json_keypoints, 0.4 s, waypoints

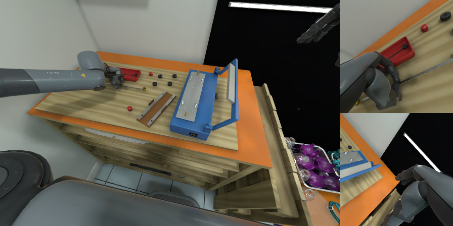R 522 -303 320, 0 0 -100, 97 26 0, 96, tips 17 -13 122, 29 106 123, 6 107 125, -18 107 121. L 591 379 25, 0 0 -100, -99 -16 0, 0, tips 17 -37 108, 24 -52 109, 6 -44 66, -13 -40 58. Base. Camera 123 15 482, 59 12 -80, 19 -98 0
{"right": {"points": [522.6, -302.6, 440.3, 466.3, -318.0, 320.5, 578.3, -288.1, 320.2], "thumb": [16.9, -12.8, 121.9], "index": [29.1, 106.0, 123.5], "middle": [5.6, 107.0, 124.6], "ring": [-18.0, 106.9, 121.1]}, "left": {"points": [590.1, 378.9, 144.5, 580.7, 377.0, 24.5, 600.4, 380.2, 24.6], "thumb": [17.0, -37.1, 107.7], "index": [24.4, -52.2, 109.3], "middle": [5.6, -44.0, 66.2], "ring": [-13.3, -40.4, 58.2]}, "base": [0.0, 0.0, 0.000]}

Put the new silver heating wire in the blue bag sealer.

{"right": {"points": [522.6, -302.6, 440.2, 466.2, -318.1, 320.4, 578.3, -288.1, 320.1], "thumb": [16.8, -12.7, 121.9], "index": [29.1, 105.9, 123.5], "ring": [-18.0, 106.8, 121.1]}, "left": {"points": [588.6, 358.7, 158.3, 578.7, 357.7, 38.3, 599.2, 359.0, 38.4], "thumb": [18.1, -43.8, 104.0], "index": [23.4, -44.9, 104.7], "middle": [5.6, -45.1, 63.4], "ring": [-13.4, -43.2, 56.0]}}
